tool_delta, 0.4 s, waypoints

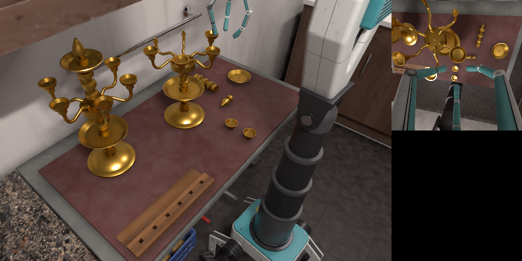R 98 437 893, -9 99 -10, 90 12 41, 57, tips 0 -36 199, 30 17 199, -30 17 199. Base. Camera 791, 0 70 71, 100 -1 0

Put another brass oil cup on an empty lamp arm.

R499500509500499494501t500500500i500499500m500499500 B500500500
